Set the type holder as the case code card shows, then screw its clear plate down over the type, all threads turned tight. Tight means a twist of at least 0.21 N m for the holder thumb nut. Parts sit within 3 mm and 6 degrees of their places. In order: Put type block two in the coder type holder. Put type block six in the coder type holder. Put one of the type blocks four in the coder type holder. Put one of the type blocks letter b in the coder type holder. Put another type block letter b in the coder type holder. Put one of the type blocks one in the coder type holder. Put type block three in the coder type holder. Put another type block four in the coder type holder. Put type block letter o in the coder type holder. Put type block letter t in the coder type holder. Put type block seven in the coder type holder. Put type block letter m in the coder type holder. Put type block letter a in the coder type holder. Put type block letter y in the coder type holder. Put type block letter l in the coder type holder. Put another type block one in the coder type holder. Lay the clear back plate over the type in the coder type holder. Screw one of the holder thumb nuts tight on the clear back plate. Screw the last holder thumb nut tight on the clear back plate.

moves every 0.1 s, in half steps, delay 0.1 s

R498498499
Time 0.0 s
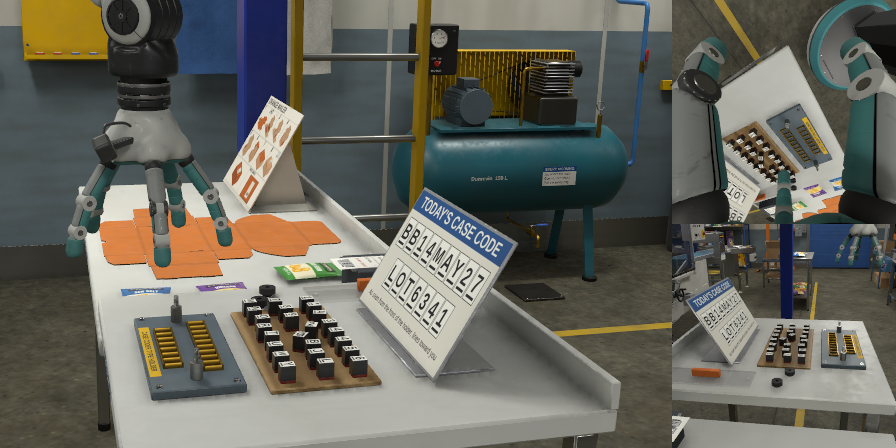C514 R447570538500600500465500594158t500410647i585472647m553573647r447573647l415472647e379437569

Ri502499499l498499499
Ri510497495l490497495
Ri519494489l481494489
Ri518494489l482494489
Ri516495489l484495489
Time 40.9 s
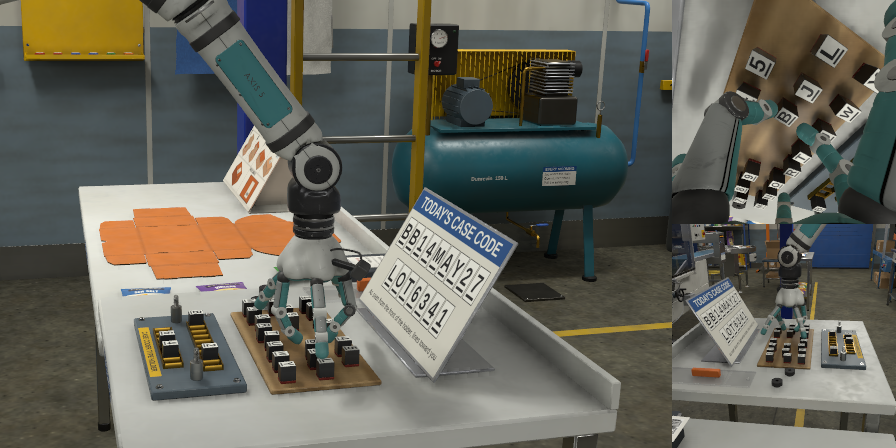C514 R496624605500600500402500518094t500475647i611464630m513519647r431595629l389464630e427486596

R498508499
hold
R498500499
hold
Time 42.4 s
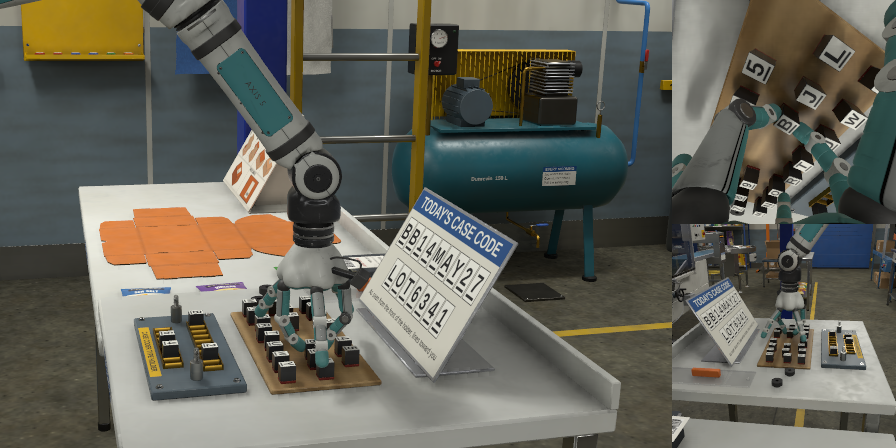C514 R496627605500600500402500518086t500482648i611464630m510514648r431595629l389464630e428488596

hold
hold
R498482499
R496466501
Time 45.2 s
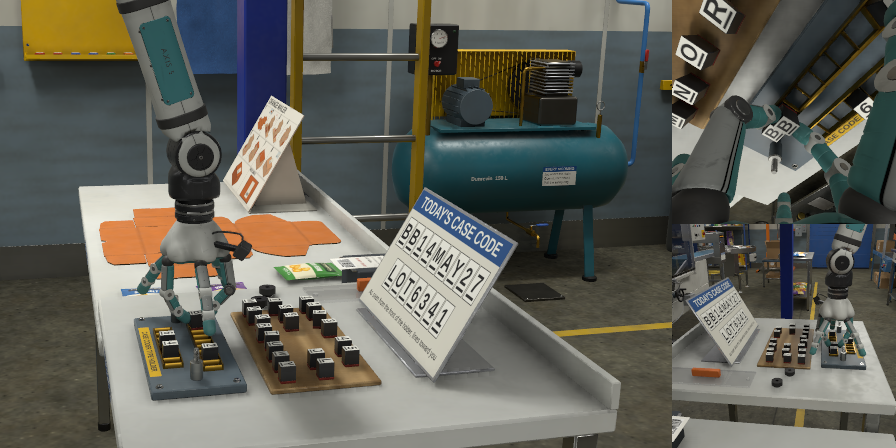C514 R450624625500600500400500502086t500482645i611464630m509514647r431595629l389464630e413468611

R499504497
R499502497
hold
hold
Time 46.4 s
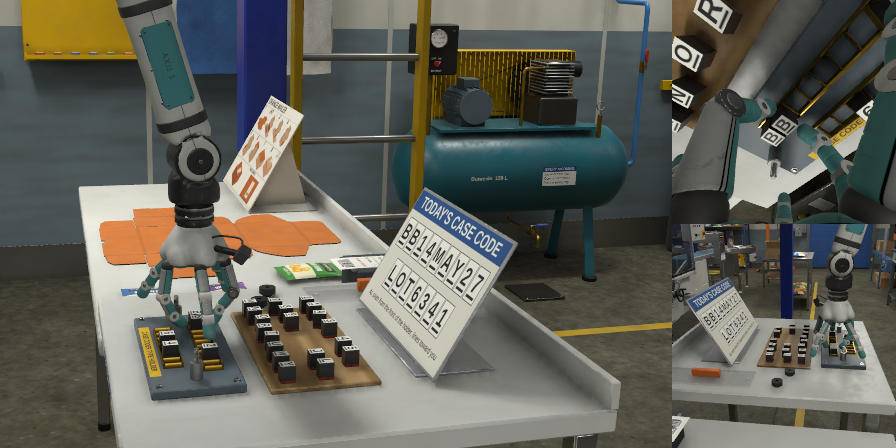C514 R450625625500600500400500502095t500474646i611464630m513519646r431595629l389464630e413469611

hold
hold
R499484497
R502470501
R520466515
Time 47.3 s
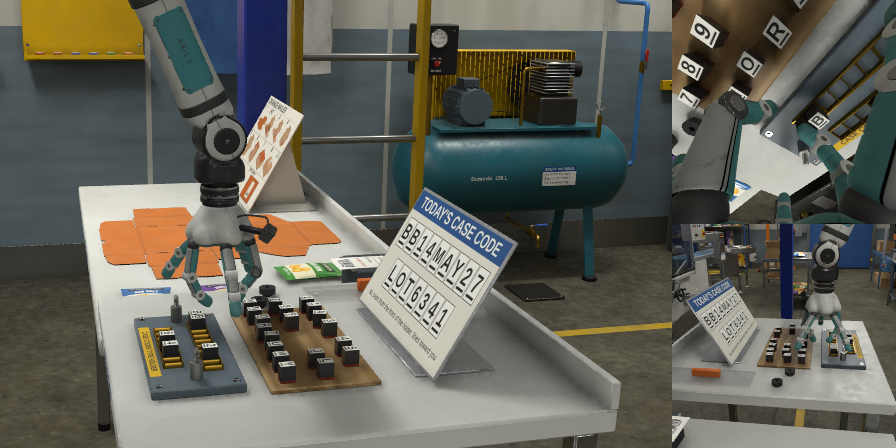C514 R462619634500600500400500502094t500475646i611464630m513519646r431595629l389464630e412468612

R583496560
R583496559
R582498558501502498500
R573500551
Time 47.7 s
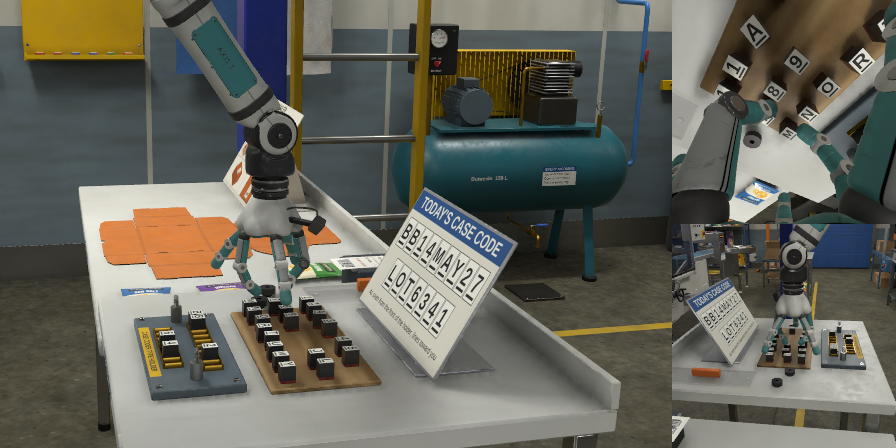C514 R480619647500600499400500504094t500475646i611464630m513518646r431595629l389464630e417479617

R561500542
R543504530503502499500
R524508517
R509506505
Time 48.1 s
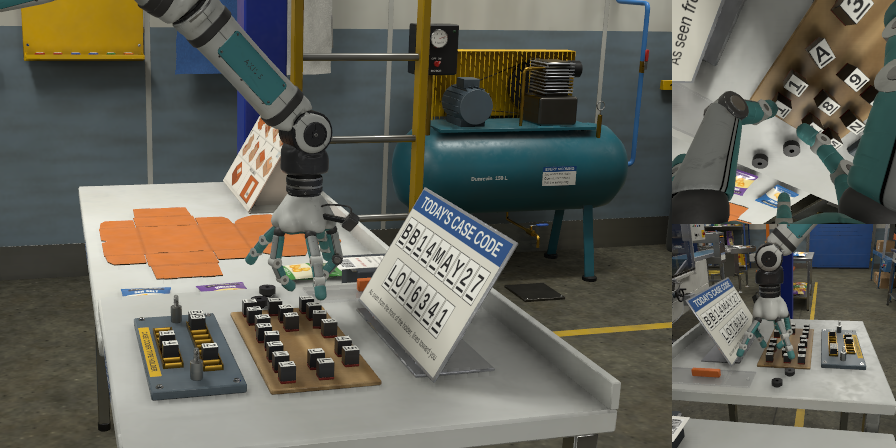C514 R492620655500600500400500505094t500475646i611464630m513518646r431595629l389464630e421491621

R503500499500500500500
hold
hold
R497510497
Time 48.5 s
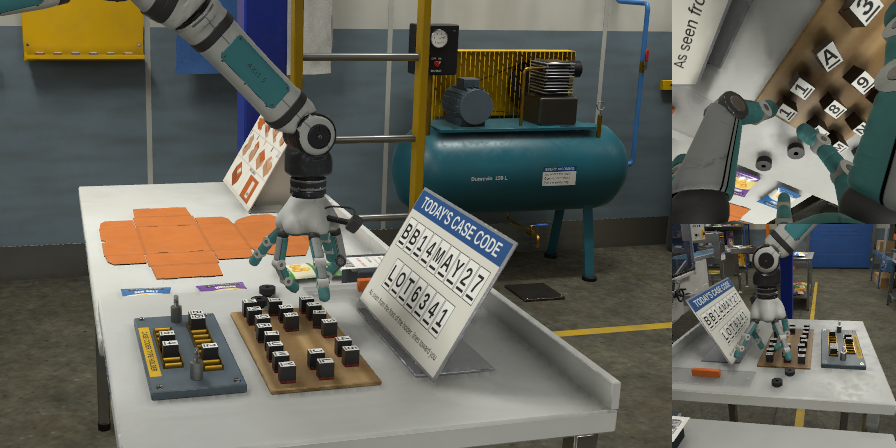C514 R493620656500600499400500505094t500475646i611464630m513518646r431595629l389464630e421493621

R496522499
R496524499
R499518497
R499512497
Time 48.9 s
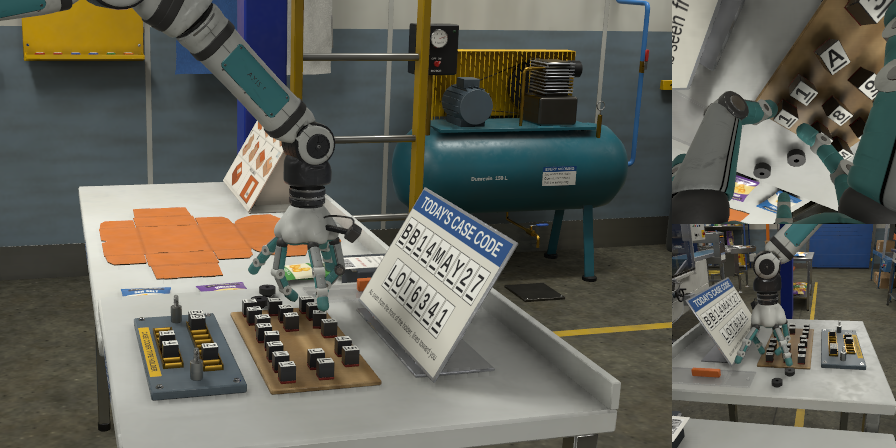C514 R492625656500600499400500505094t500475646i611464630m513518646r431595629l389464630e422496622

R499508497
hold
hold
hold
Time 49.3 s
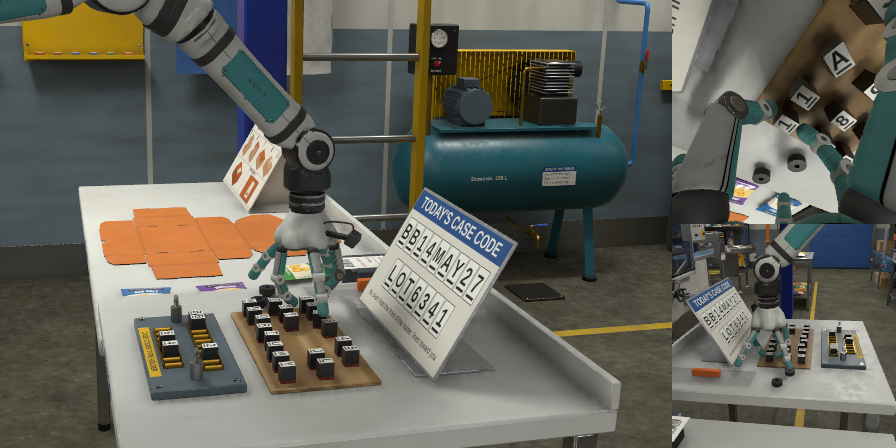C514 R492627656500600500400500505094t500475646i611464630m513518646r431595629l389464630e422498622

Rt500506500m497495500
hold
Rt500505500
hold
Rt500503500m498497500
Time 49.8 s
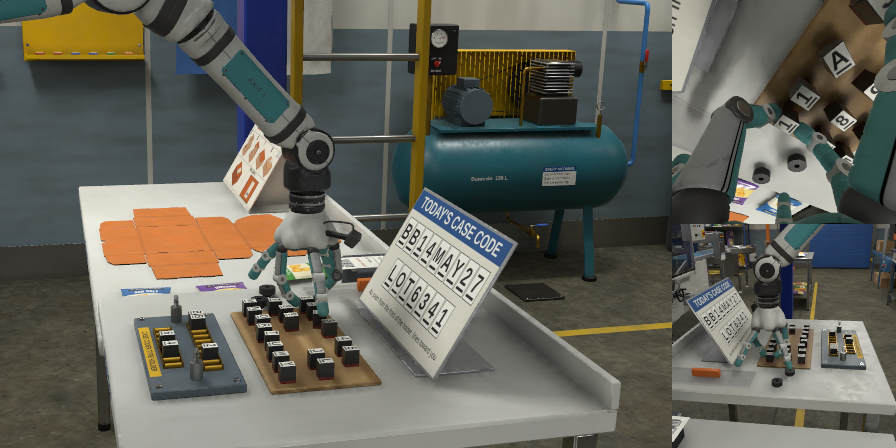C514 R492627656500600500400500505088t500480647i611464630m511515647r431595629l389464630e422498622

Rt500504500m497495500
Rt500505499m496494499
Rt500505498m495493497
Rt500505497m495492496
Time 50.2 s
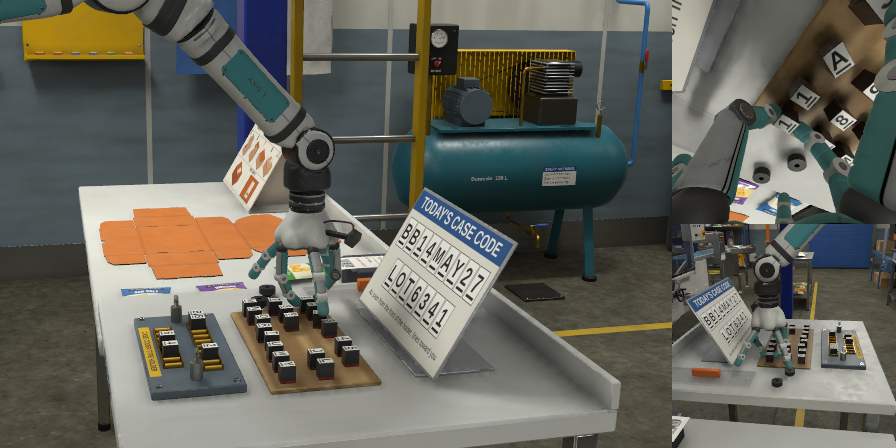C514 R492626656500600500400500505086t500481648i611464630m510514648r431595629l389464630e422497622

Rt500505495m497493495
hold
hold
R499480497
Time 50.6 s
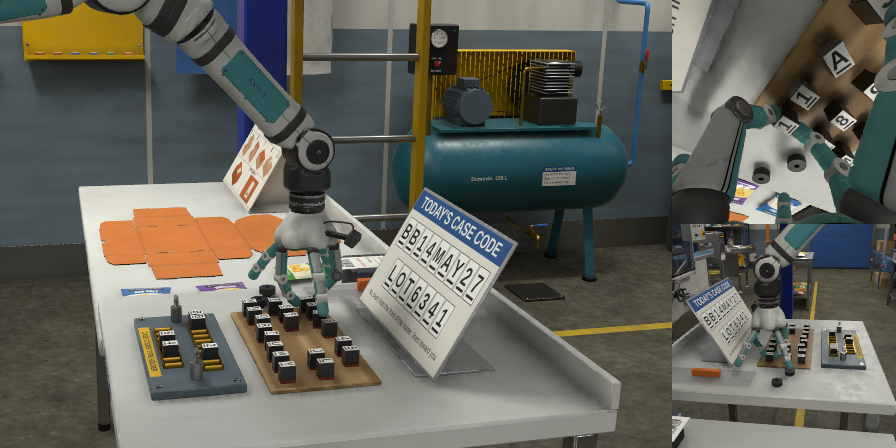C514 R492627656500600499400500505086t500482645i611464630m509514647r431595629l389464630e422498622

R498462495
R486448485
R466448469
R443462451
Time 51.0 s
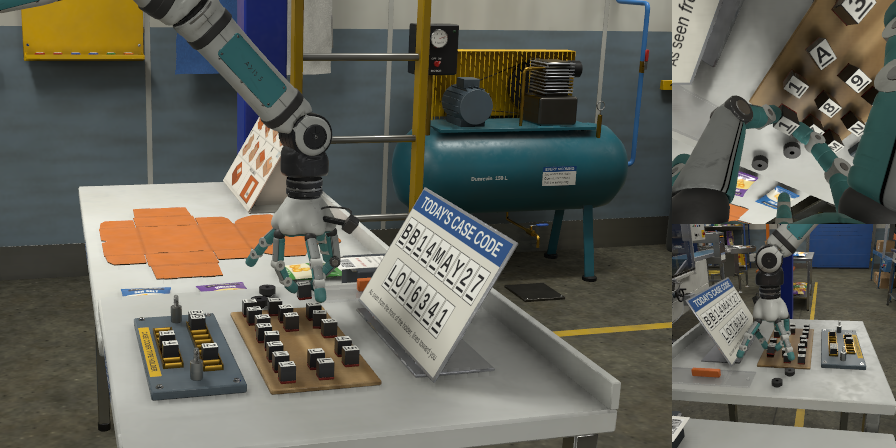C514 R490619654500600500400500505086t500482645i611464630m509514647r431595629l389464630e421491621

R422484433500500500500
R412496423
R411496421
R413498421
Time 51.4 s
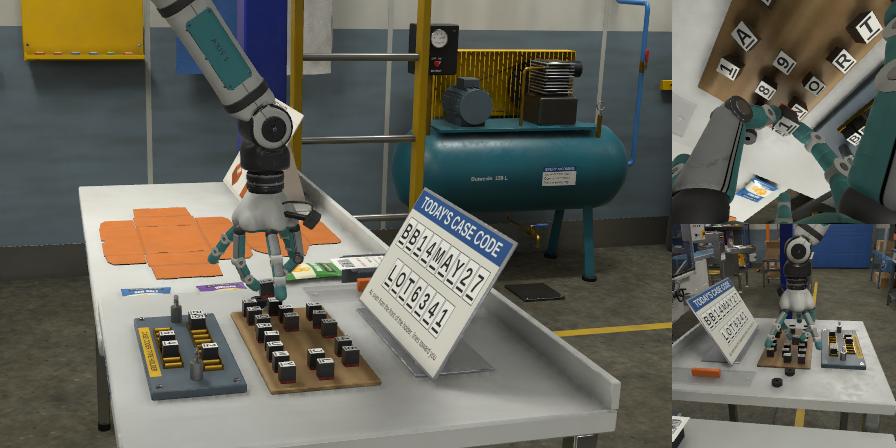C514 R474616640501600500400501505086t500482645i611464630m509514647r431595629l389464630e416475615

R414500424
R422500433
R433502443500498500500
R455508459
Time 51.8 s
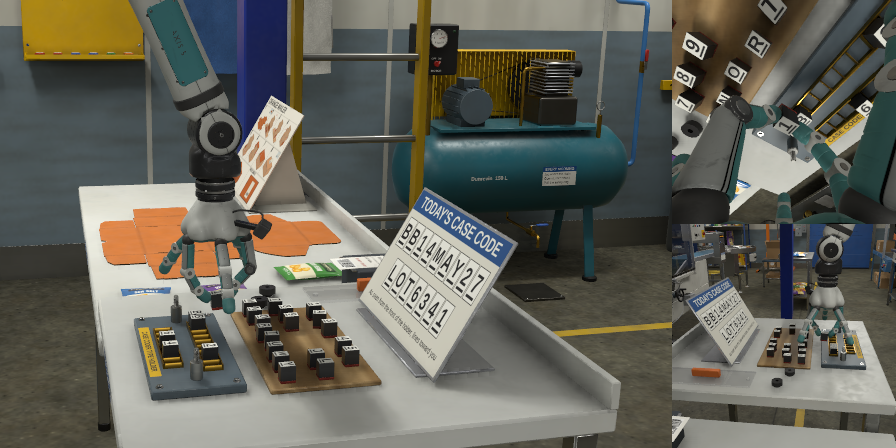C514 R456616625501600500400501505086t500482645i611464630m509514647r431595629l389464630e411464609

R472514476
R487510489
R496502494
hold
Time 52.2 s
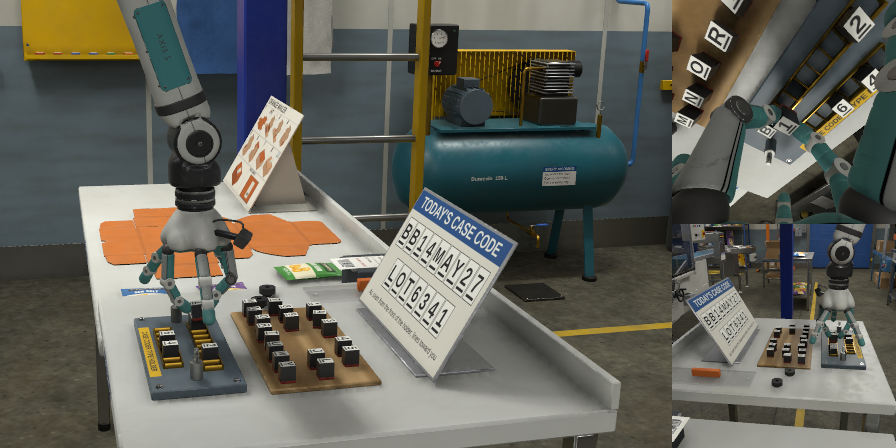C514 R451618621501600500400501505086t500482645i611464630m509514647r431595629l389464630e411463607

hold
R499510496
R500520494
R499522496
R501518498
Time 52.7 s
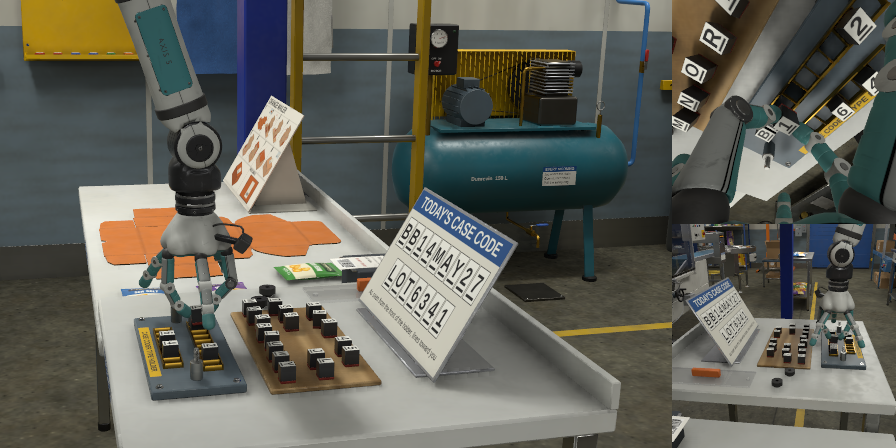C514 R451620620500600500400500505086t500482645i611464630m509514647r431595629l389464630e412464607

R499514497
R499512497
R499508497
R499506497
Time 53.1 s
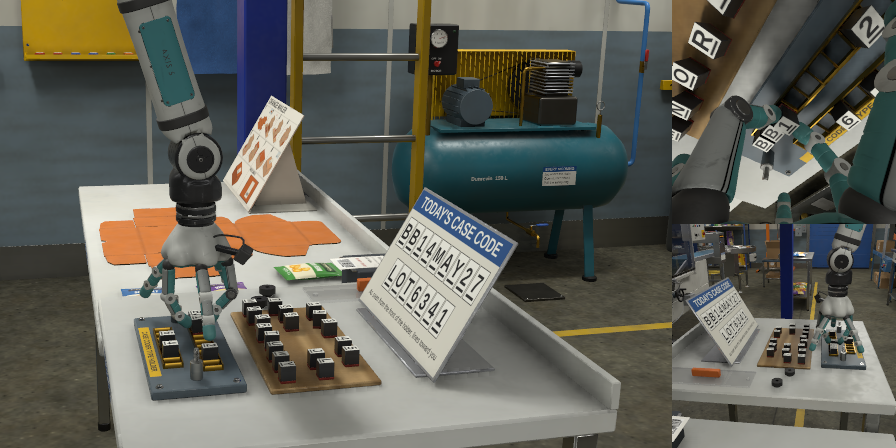C514 R452624620500600500400500505086t500482645i611464630m509514647r431595629l389464630e414467607

R499504497
hold
R498500499
hold
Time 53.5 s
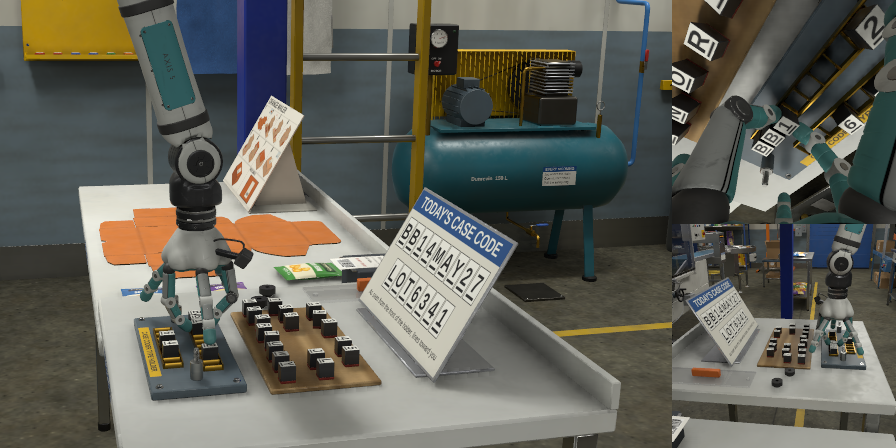C514 R452625620501600500400501505086t500482645i611464630m509514647r431595629l389464630e414468607

hold
hold
Rt500493500m504506500
Rt500489500
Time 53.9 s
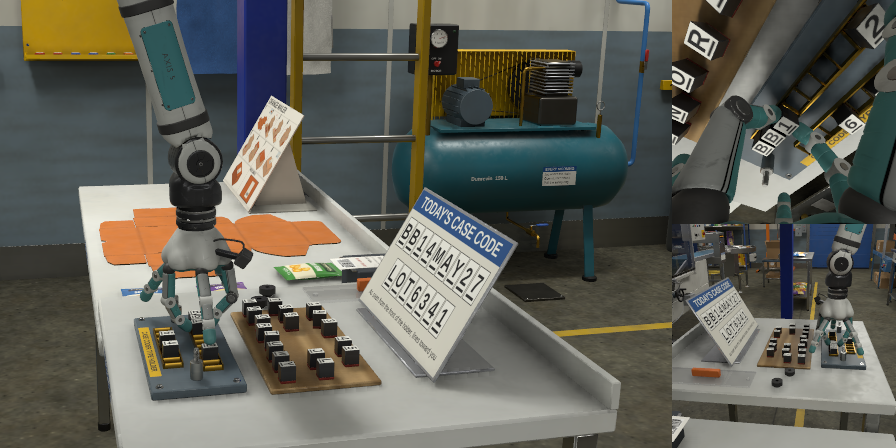C514 R452625620501600500400501505086t500481645i611464630m509514647r431595629l389464630e414468608

Rt500487499m504506500
Rt500497501m502503501
R499498497t500503501m501500500
Rt500506502m500498500
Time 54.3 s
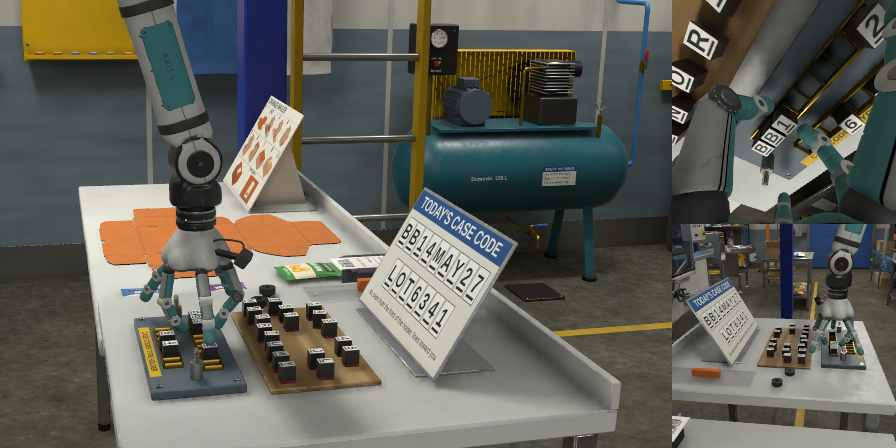C514 R452625620501600500400501505098t500471645i611464630m513520647r431595629l389464630e414468608

hold
hold
hold
hold
R499484497
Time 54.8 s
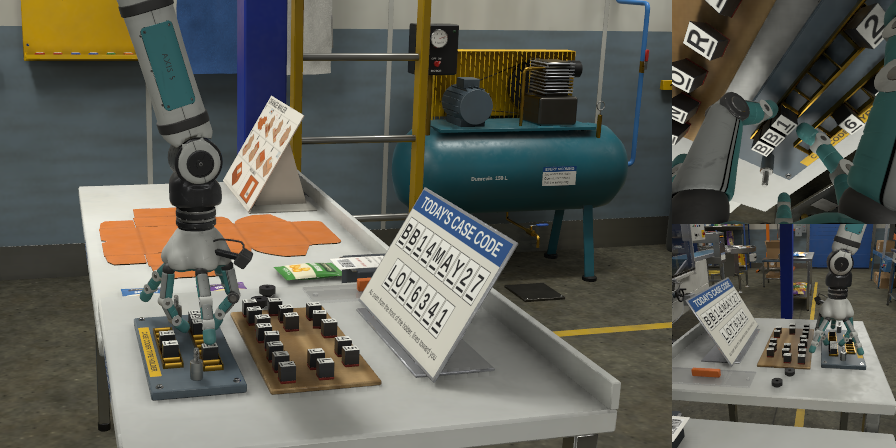C514 R452625620501600500400501505093t500476647i611464630m513518647r431595629l389464630e414468608

R503470499
R527466503
R555472506
R579484510
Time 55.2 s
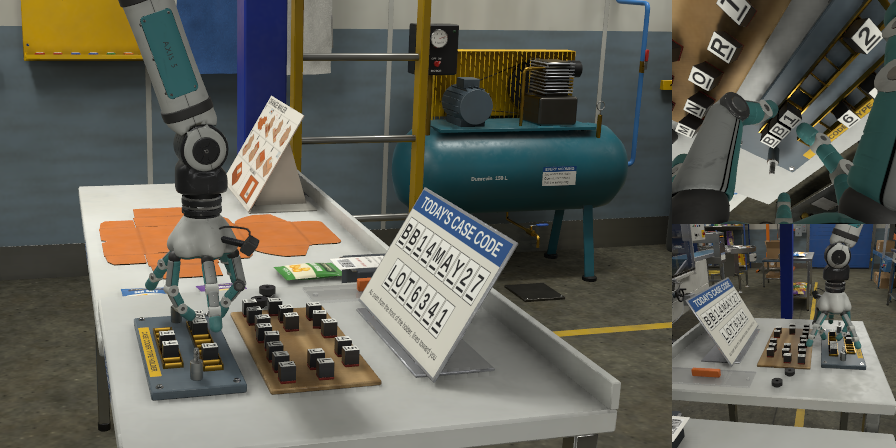C514 R456620621501600500400501505093t500476647i611464630m513518647r431595629l389464630e413465607

R593494513
R599498513
R601498514
R599496513500502500500
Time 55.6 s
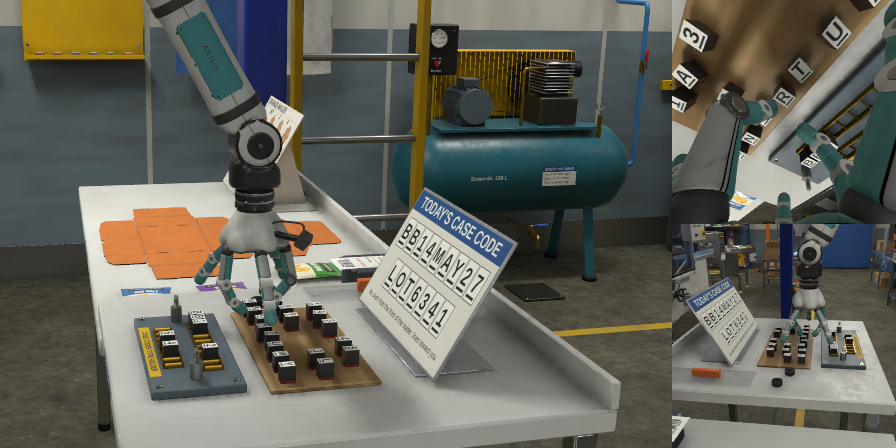C514 R476619624500600500400500505093t500476647i611464630m513518647r431595629l389464630e417472606

R597496513
R587498511
R573502510
R549506506
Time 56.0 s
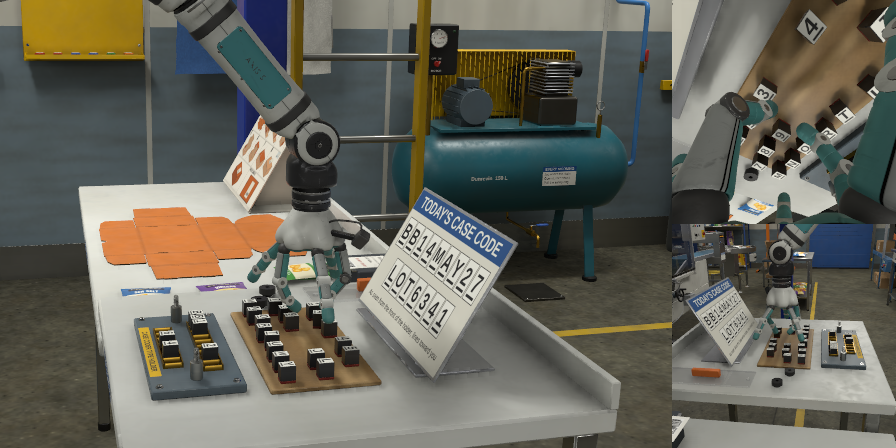C514 R496619627499600500400499505093t500476647i611464630m513518647r431595629l389464630e424484606

R528508504
R513504500
hold
hold
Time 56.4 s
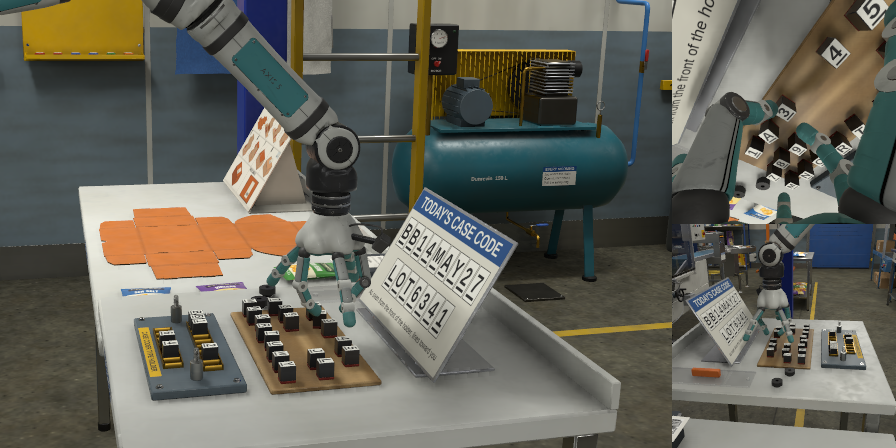C514 R502620628500600500400500505093t500476647i611464630m513518647r431595629l389464630e426492607

hold
R497510501500502500500
R497524501
R497526501
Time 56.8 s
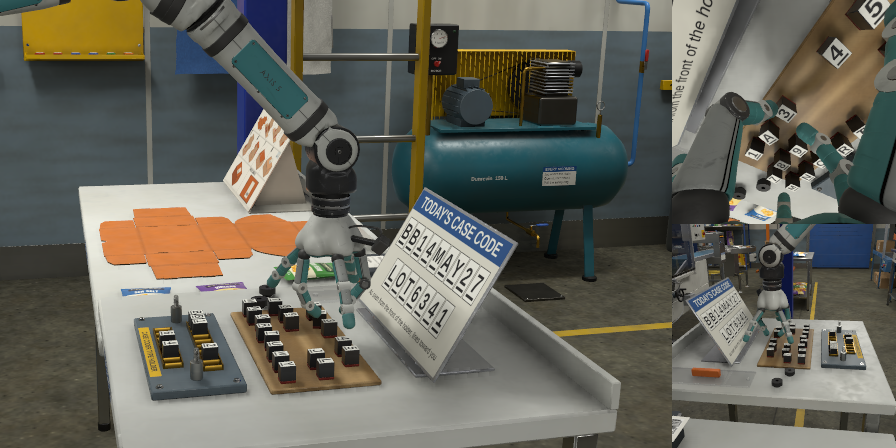C514 R502622628500600500400500506093t500476647i611464630m513518647r431595629l389464630e427492607

R498518499
R498512499
R497510497
hold
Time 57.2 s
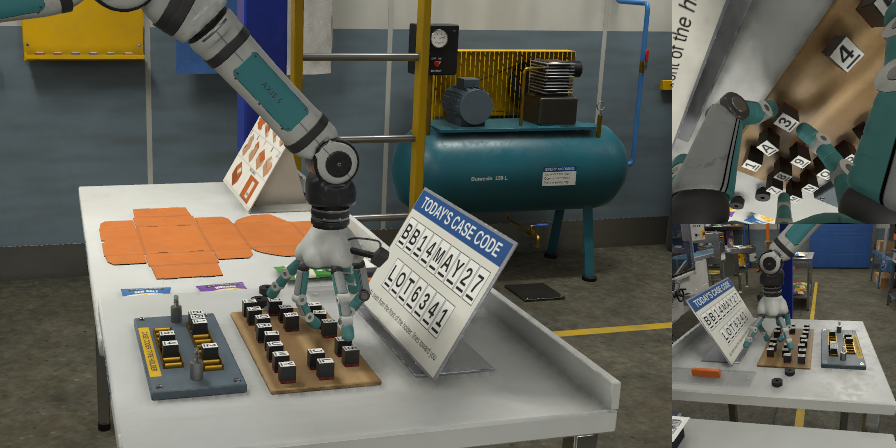C514 R502626628500600500400500506093t500476647i611464630m513518647r431595629l389464630e428496607

hold
hold
Rt500506500m496495500
R498498499
hold
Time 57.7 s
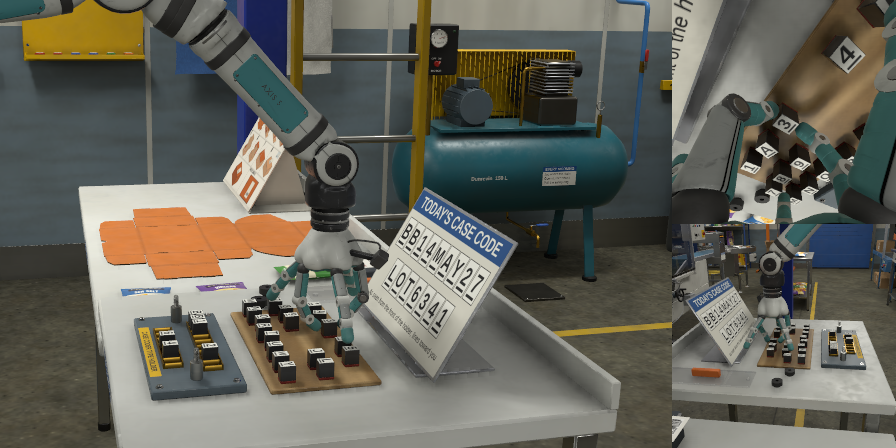C514 R502627628500600500400500506090t500479647i611464630m512516647r431595629l389464630e428496607

hold
Rt500503499m498497499
Rt500504498m497495498
Rt500505498m496494497
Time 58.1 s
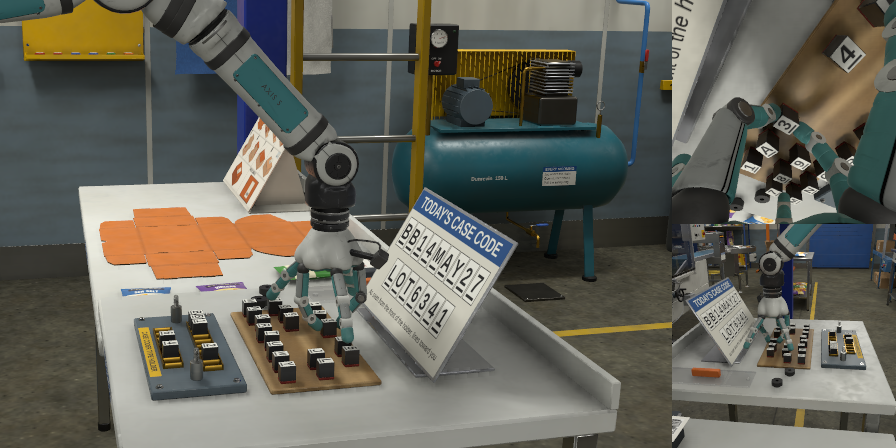C514 R502627628500600500400500506087t500481647i611464630m510514648r431595629l389464630e428496607

Rt500505497m496493496
Rt500505497m496493495
Rm497492495
hold
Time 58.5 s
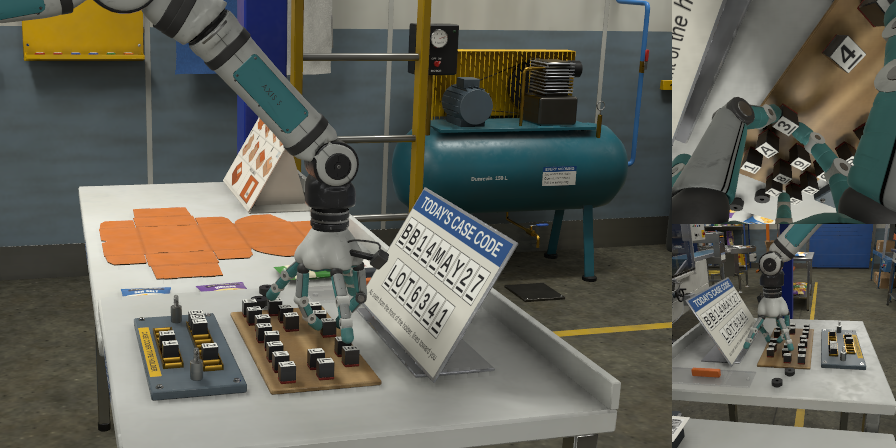C514 R501627628500600500400500506086t500482646i611464630m509514647r431595629l389464630e428496607

hold
R499482497
R495464496
R480454491
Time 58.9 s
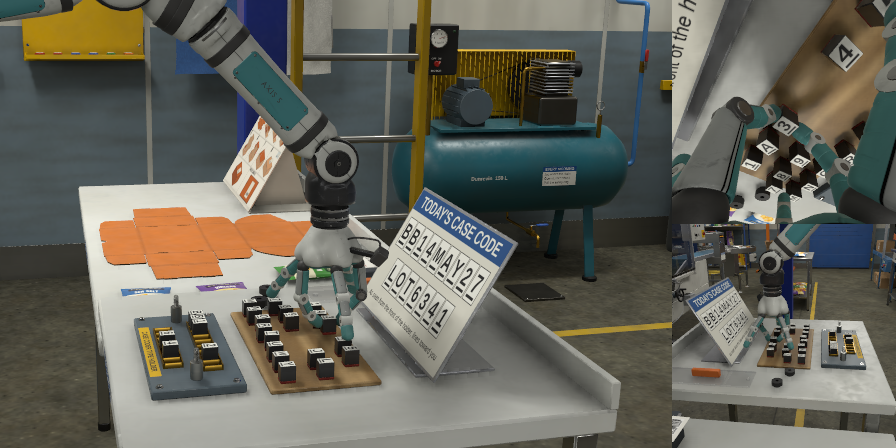C514 R501625628500600500400500506086t500482646i611464630m509514646r431595629l389464630e427495607

R460454482
R433468468
R411486458500498500500
R400498453
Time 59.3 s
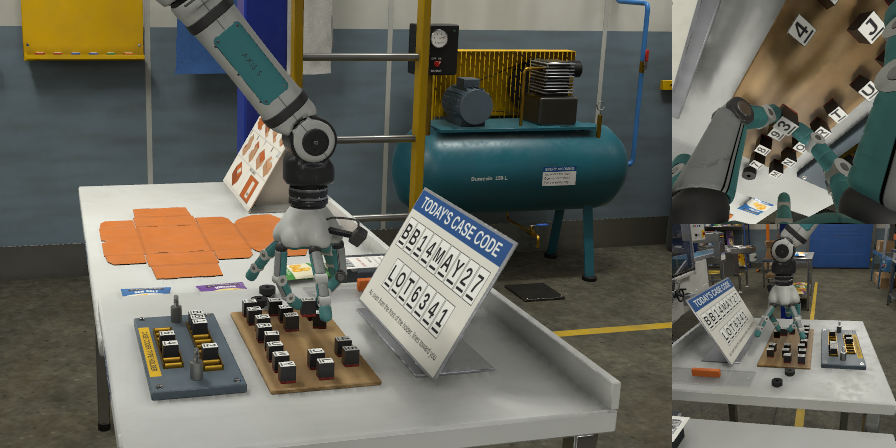C514 R491617624500600500400500506086t500482646i611464630m509514646r431595629l389464630e423482605

R398498452500498500500
R397498454
R399498455500498500500
R399500455
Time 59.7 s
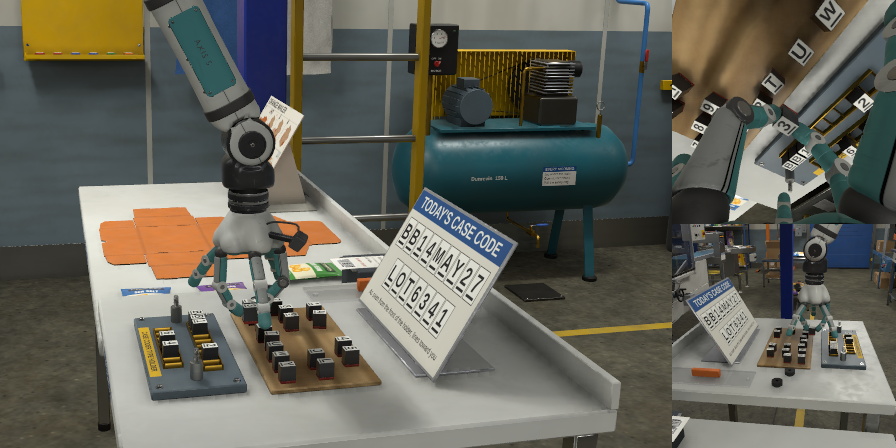C514 R469617614501600500400501505086t500482646i611464630m509514646r431595629l389464630e417469601

R401500455499498502500
R411500458499498502500
R423500465
R443502474
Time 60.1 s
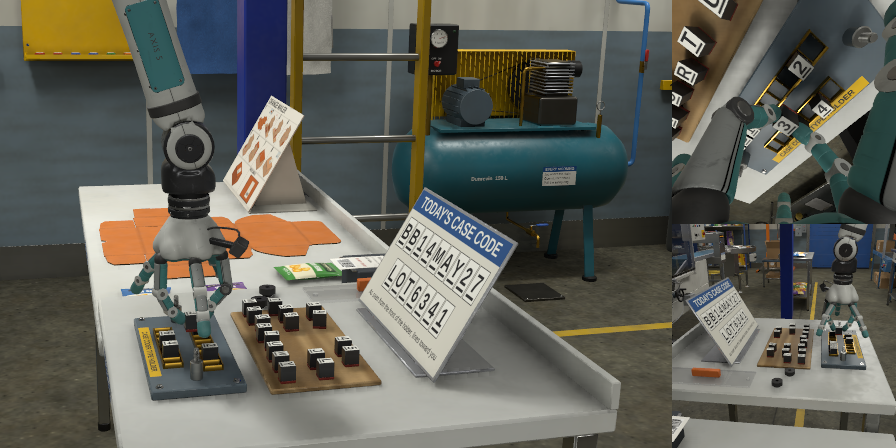C514 R449617605501600500400501503086t500482646i611464630m509514646r431595629l389464630e411461598

R465504484500498500500
R482504492
hold
R499500497499500502500
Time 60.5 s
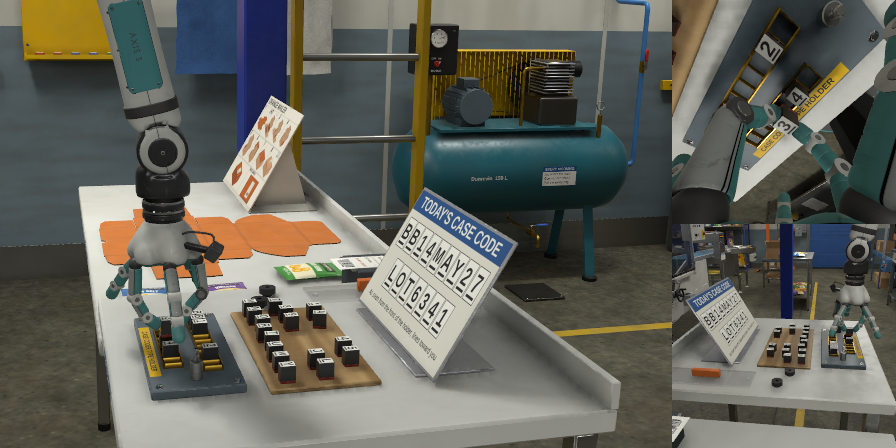C514 R442618602501600500400501502086t500482646i611464630m509514646r431595629l389464630e410459596

hold
R498498499
R498500499
R499508497
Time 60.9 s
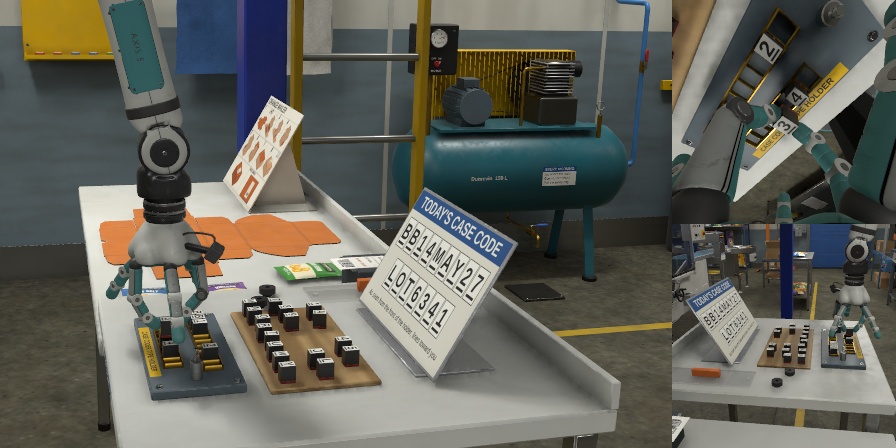C514 R443618602500600500400500502086t500482646i611464630m509514646r431595629l389464630e410459596

R501518496
R501522496
R499518497
R499514497
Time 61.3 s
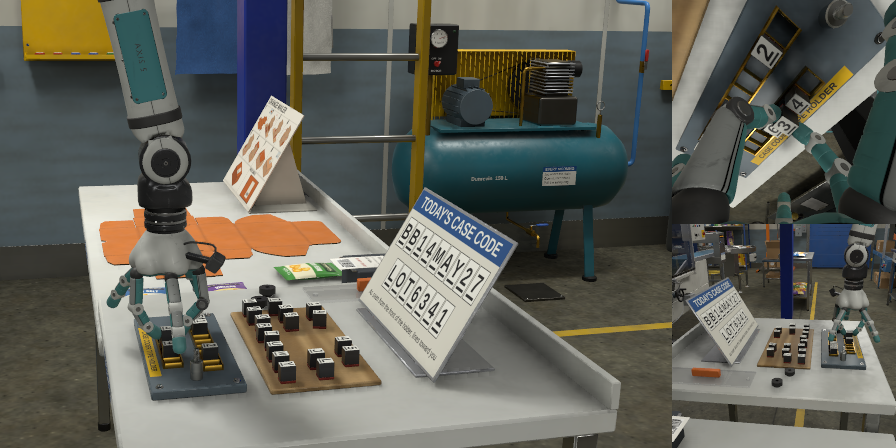C514 R443622602500600500400500502086t500482646i611464630m509514646r431595629l389464630e412462596

R499510497
R499508497
R498506499
R498504499
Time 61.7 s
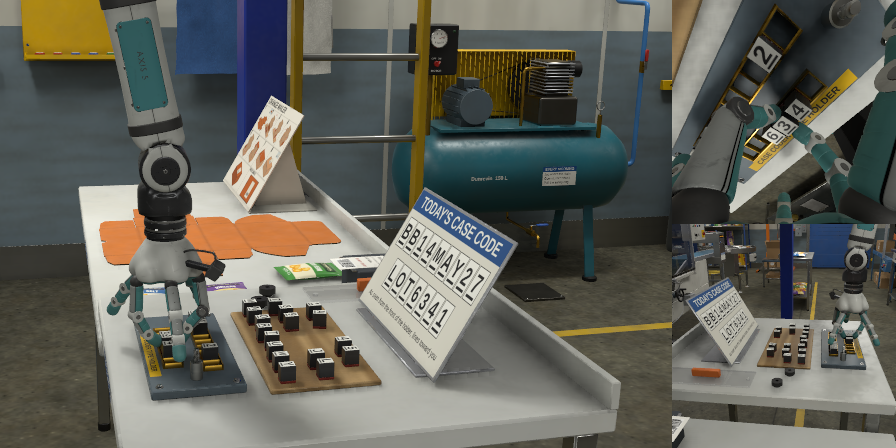C514 R443625602500600500400500502086t500481646i611464630m509514646r431595629l389464630e414464597

R498502499
hold
hold
Rt500494500m504506500
Rt500491500
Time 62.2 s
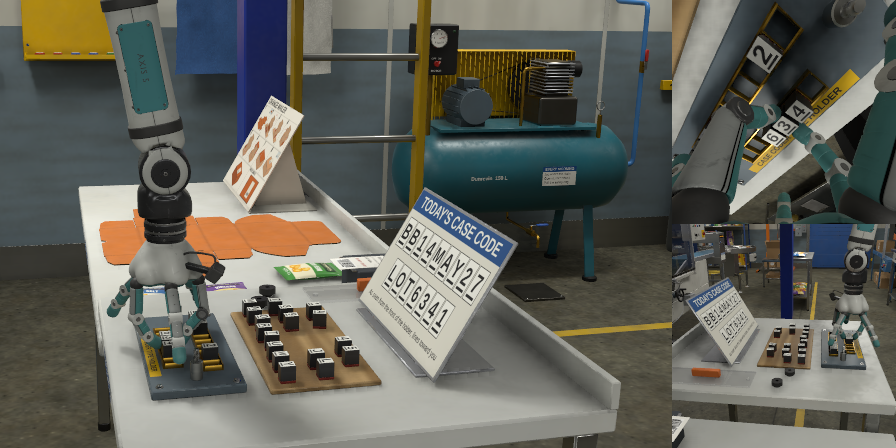C514 R443625602500600500400500502086t500481646i611464630m509514646r431595629l389464630e415465597

Rt500489500m504506500
Rt500496500m503504500
Rt500502501m501500501
hold
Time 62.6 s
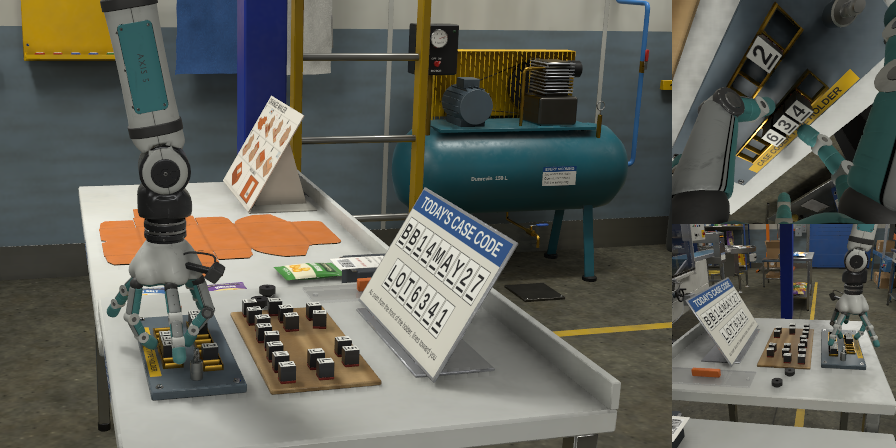C514 R443625602500600500400500502098t500472646i611464630m513520646r431595629l389464630e415465597

Rt500503500
R499500497
Rm500499500
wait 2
R498482499
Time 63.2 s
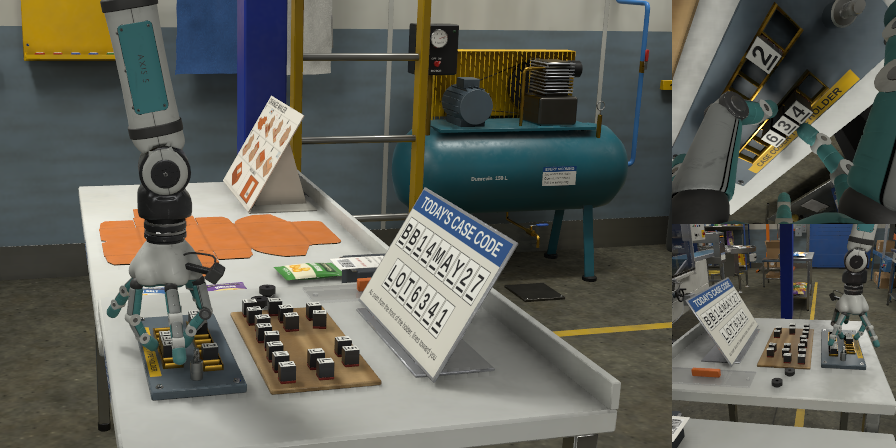C514 R443625602500600500400500502094t500476646i611464630m514519647r431595629l389464630e415465597

R503466499
R525460500
R554464504
R580476507502502501500
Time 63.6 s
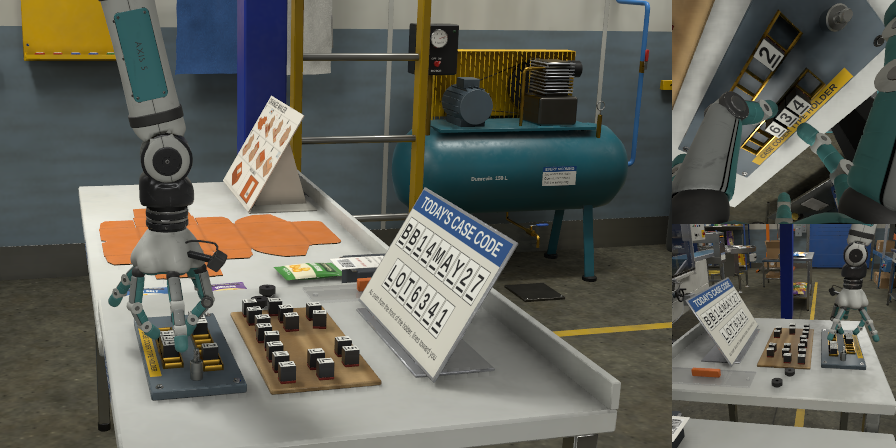C514 R445620602500600500400500502094t500476646i611464630m514518647r431595629l389464630e412461596

R599490509
R607498510500502500500
R609498510
R606498511501502498500
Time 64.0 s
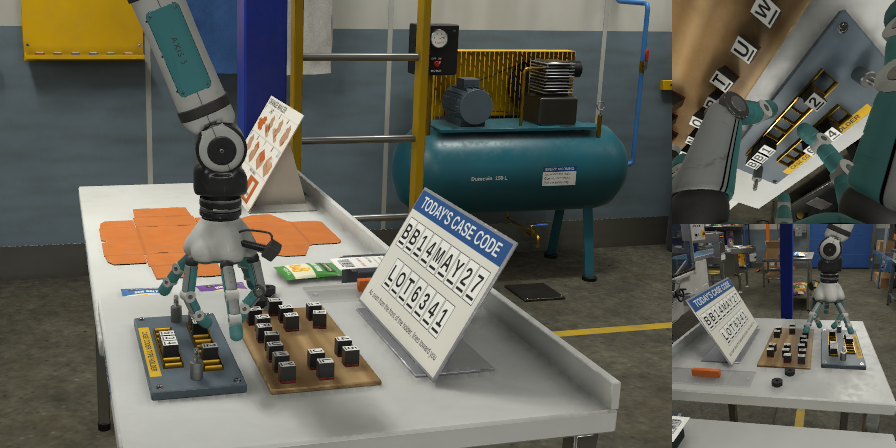C514 R465617604500600500400500504094t500476646i611464630m514518647r431595629l389464630e416466596

R606498511
R607498510501502498500
R605498509
R594500509501502498500
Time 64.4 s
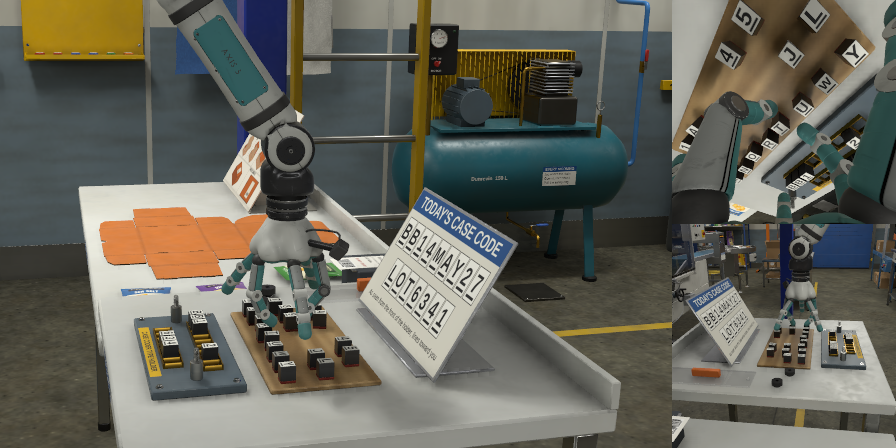C514 R489617606500600500400500505094t500476646i611464630m514518647r431595629l389464630e423477596

R578504508
R552512503501502498500
R525516500
R508510501
